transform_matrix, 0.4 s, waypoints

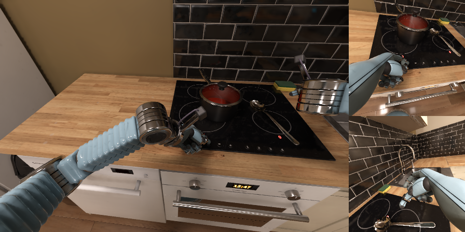R 604 -378 176, 75 17 -64, 26 -96 5, 54, tips 16 54 128, 26 125 128, 7 125 127, -9 63 71, -20 61 63. L 424 -62 43, -37 -67 -65, -88 2 48, 0, tips 35 -119 85, 32 -167 127, 6 -62 69, -9 -58 63, -21 -58 57. Camera 129 8 446, 75 8 -66, 11 -99 0
right matrix: 0.612 0.263 0.746 0.604 0.209 -0.963 0.169 -0.378 0.763 0.052 -0.645 0.176; gripper: 0.054; thumb: 0.016 0.054 0.128; index: 0.026 0.125 0.128; middle: 0.007 0.125 0.127; ring: -0.009 0.063 0.071; little: -0.020 0.061 0.063
left matrix: 0.310 -0.875 -0.372 0.424 -0.745 0.020 -0.667 -0.062 0.591 0.484 -0.646 0.043; gripper: 0.000; thumb: 0.035 -0.119 0.085; index: 0.032 -0.167 0.127; middle: 0.006 -0.062 0.069; ring: -0.009 -0.058 0.063; little: -0.021 -0.058 0.057

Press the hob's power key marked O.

right matrix: 0.612 0.264 0.746 0.604 0.209 -0.963 0.169 -0.378 0.763 0.052 -0.645 0.176; thumb: 0.016 0.053 0.128; middle: 0.007 0.124 0.127
left matrix: 0.298 -0.890 -0.345 0.448 -0.729 0.021 -0.684 -0.050 0.616 0.455 -0.642 0.101
